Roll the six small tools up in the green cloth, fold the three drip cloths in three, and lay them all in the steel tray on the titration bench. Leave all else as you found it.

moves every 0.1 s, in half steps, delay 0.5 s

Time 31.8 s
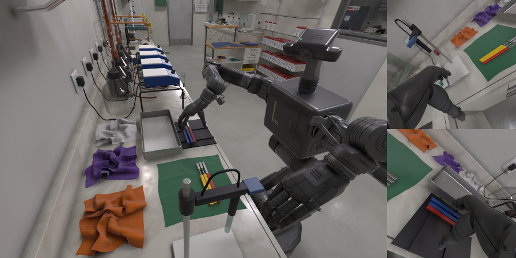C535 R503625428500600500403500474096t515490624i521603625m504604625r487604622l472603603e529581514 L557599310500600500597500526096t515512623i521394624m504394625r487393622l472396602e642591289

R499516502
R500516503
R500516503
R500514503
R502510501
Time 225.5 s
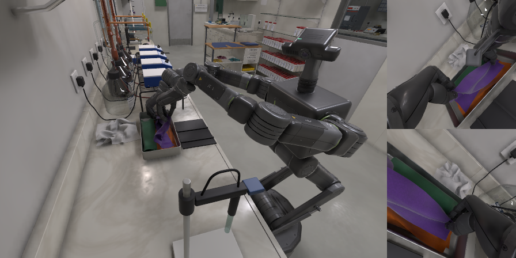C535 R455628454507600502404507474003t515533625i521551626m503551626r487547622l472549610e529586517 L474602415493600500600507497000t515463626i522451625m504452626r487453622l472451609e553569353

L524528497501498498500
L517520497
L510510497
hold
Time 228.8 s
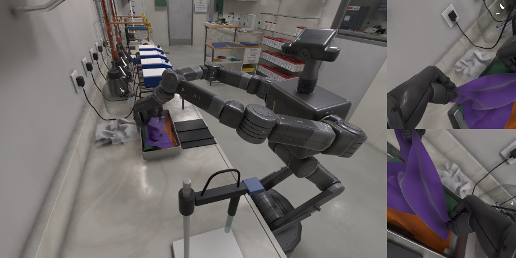C535 R455628454507600502404507474003t515533625i521551626m503551626r487547622l472549610e529586517 L452606408484599501599516493000t515463626i522451625m504452626r487453622l472451609e549576363

L545512503500498493500
L542514503499498494500
L542518503499496494500
L542518503500496493500
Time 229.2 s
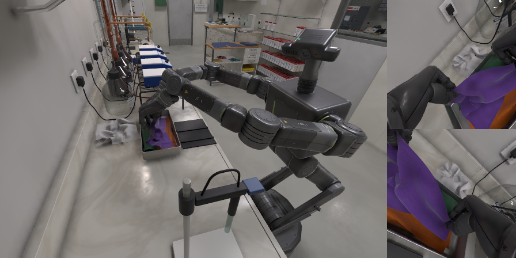C535 R455628454507600502404507474003t515533625i521551626m503551626r487547622l472549610e529586517 L458609408489599501599511496000t515463626i522451625m504452626r487453622l472451609e550576357

L536516501
L527512500500498497500
L517506500
hold
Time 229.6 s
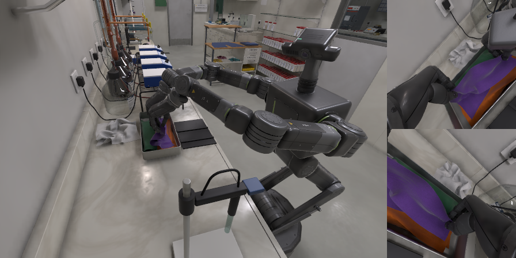C535 R455628454507600502404507474003t515533625i521551626m503551626r487547622l472549610e529586517 L467611408493600501600507498000t515463626i522451625m504452626r487453622l472451609e551575351

hold
hold
hold
hold
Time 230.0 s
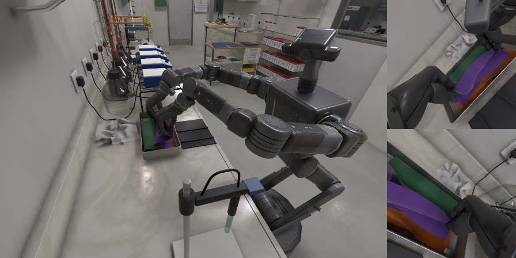C535 R455628454507600502404507474003t515533625i521551626m503551626r487547622l472549610e529586517 L475615409496600500600504500000t515463626i522451625m504452626r487453622l472451609e552576348

hold
hold
L506498499
L510500503501500498500
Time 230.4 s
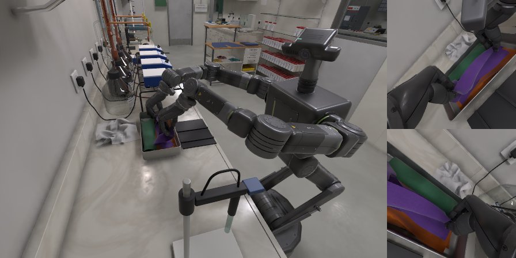C535 R455628454507600502404507474003t515533625i521551626m503551626r487547622l472549610e529586517 L476616409497600500600503501000t515463626i522451625m504452626r487453622l472451609e552576347

L515502503
L519504504
L519504504
L517504504500500497500
L515504503
L513502502e500492503
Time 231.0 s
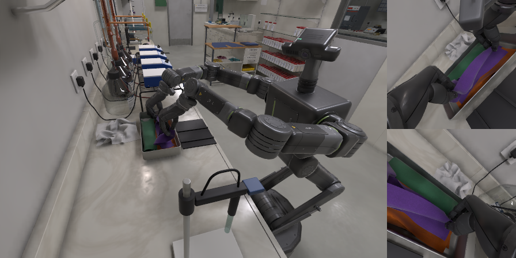C535 R455628454507600502404507474003t515533625i521551626m503551626r487547622l472549610e529586517 L477616410497600500600503501000t515463626i522451625m504452626r487453622l472451609e552576347

Le500492503
hold
L503498500
hold
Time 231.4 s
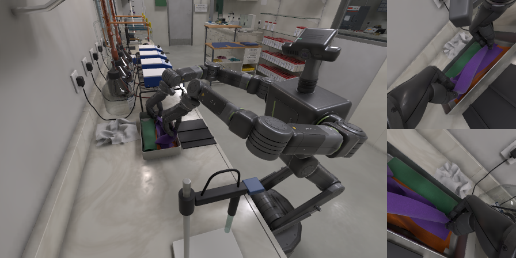C535 R455628454507600502404507474003t515533625i521551626m503551626r487547622l472549610e529586517 L480617411499600500600501501000t515463626i522451625m504452626r487453622l472451609e552576346

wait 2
L508496503
L514492508
L518490513
L520488514
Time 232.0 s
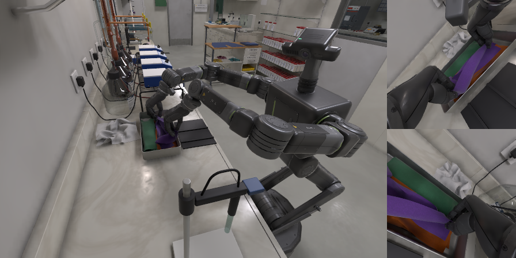C535 R455628454507600502404507474003t515533625i521551626m503551626r487547622l472549610e529586517 L481618411499600500600501501000t515463626i522451625m504452626r487453622l472451609e553575346

L522488518500498500500
L522488518
L522488518
L521488515
L516490512
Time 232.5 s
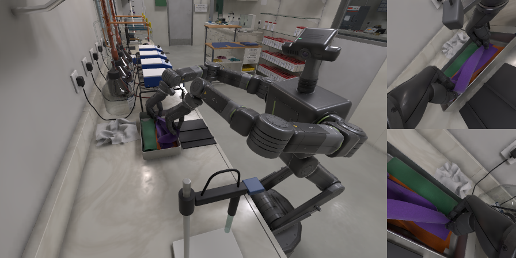C535 R455628454507600502404507474003t515533625i521551626m503551626r487547622l472549610e529586517 L483617413499600500600501501000t515463626i522451625m504452626r487453622l472451609e553574347

L511492508500498500500
L509494504
hold
hold
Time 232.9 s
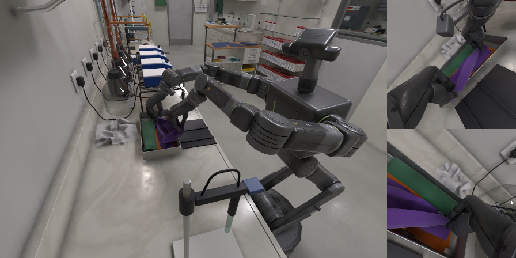C535 R455628454507600502404507474003t515533625i521551626m503551626r487547622l472549610e529586517 L487615417499600500600501502000t515463626i522451625m504452626r487453622l472451609e553573348

hold
hold
L495494494
L488490489500502500500
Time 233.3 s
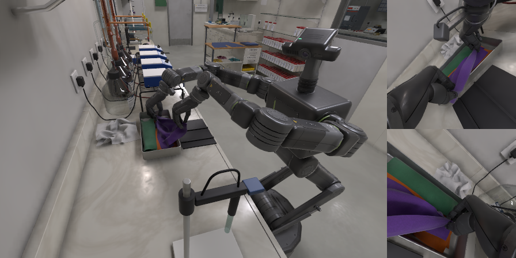C535 R455628454507600502404507474003t515533625i521551626m503551626r487547622l472549610e529586517 L490613420499600500600501502000t515463626i522451625m504452626r487453622l472451609e553571350

L482486487
L479486485
L478488482502502501500
L477490481
L477496481500502500500
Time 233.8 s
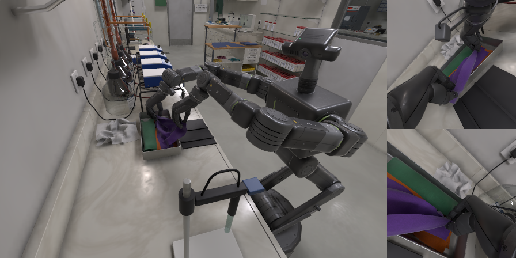C535 R455628454507600502404507474003t515533625i521551626m503551626r487547622l472549610e529586517 L489613419499600500600501502000t515463626i522451625m504452626r487453622l472451609e553571350

L478500482
L478504482500502500500
L478506482e499504502
L480510480500502500500
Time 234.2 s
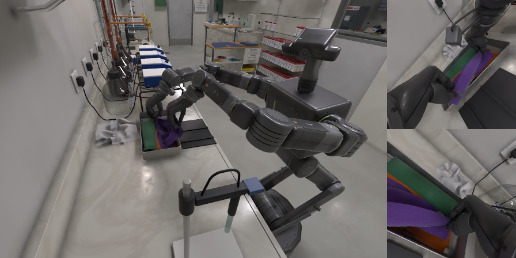C535 R455628454507600502404507474003t515533625i521551626m503551626r487547622l472549610e529585517 L483611416499600501600501501000t515463626i522451625m504452626r487453622l472451609e553572349

L480510480
L480514480500502500500
L480514483500504500500
L482518484
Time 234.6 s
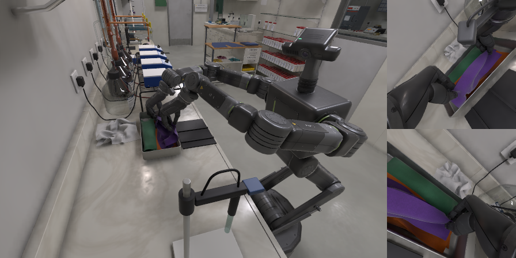C535 R455628454507600502404507474003t515533625i521551626m503551626r487547622l472549610e529586517 L478611412499600500600501499000t515463626i522451625m504452626r487453622l472451609e552573349

L483520486500502497500
L485520487500502497500
L488518489501502498500
L491520491
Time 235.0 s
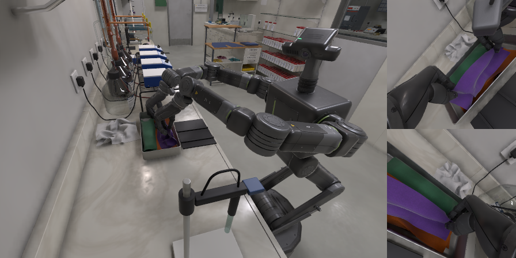C535 R455628454507600502404507474003t515533625i521551626m503551626r487547622l472549610e529585517 L473615408500600500600500497000t515463626i522451625m504452626r487453622l472451609e552575349

L493518493500502500500
L495518494498502499500
L496518495500500497500
L498514496
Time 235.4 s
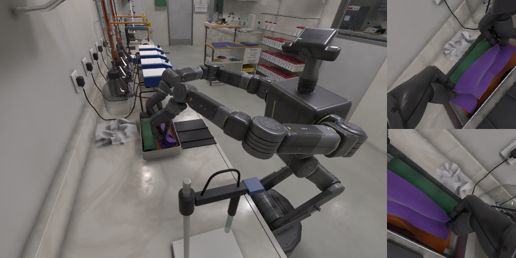C535 R455628454507600502404507474003t515533625i521551626m503551626r487547622l472549610e529585517 L469619406502600500600498495000t515463626i522451625m504452626r487453622l472451609e551579350

L500508497
hold
L503500500
L503498500
